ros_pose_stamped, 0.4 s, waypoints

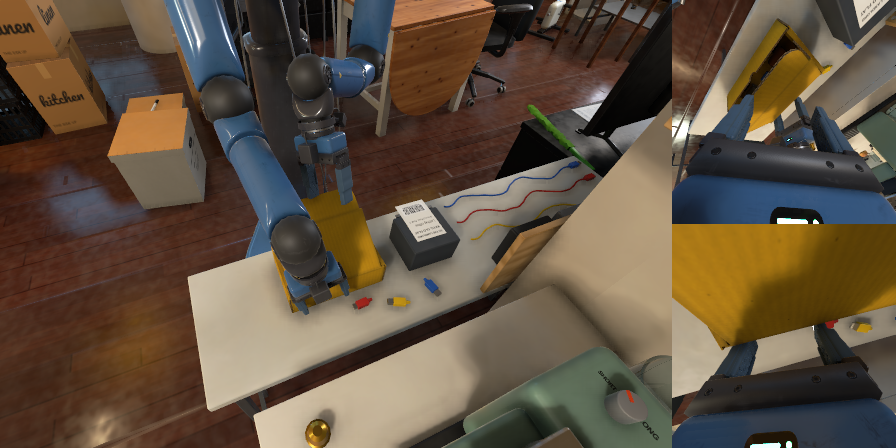R 583 -122 52, 1 19 -98, -1 98 19, 80. L 435 -54 191, 44 0 -90, 78 50 38, 81. Base. Camera 884 -230 683, -58 25 -77, 38 93 2
right_pose: {position: {x: 0.5827, y: -0.1217, z: 0.0523}, orientation: {x: -0.003, y: 0.995, z: 0.097, w: 0.004}}
right_gripper: {position: 0.0801}
left_pose: {position: {x: 0.4355, y: -0.0538, z: 0.1908}, orientation: {x: 0.486, y: 0.844, z: 0.113, w: 0.197}}
left_gripper: {position: 0.0806}
base: {forward: 0.0000, left: 0.0000, turn_left: 0.000}

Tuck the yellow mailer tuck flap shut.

right_pose: {position: {x: 0.5806, y: -0.1221, z: 0.0504}, orientation: {x: -0.002, y: 0.995, z: 0.097, w: 0.000}}
right_gripper: {position: 0.0800}
left_pose: {position: {x: 0.4375, y: -0.0546, z: 0.1593}, orientation: {x: 0.477, y: 0.829, z: 0.145, w: 0.252}}
left_gripper: {position: 0.0801}
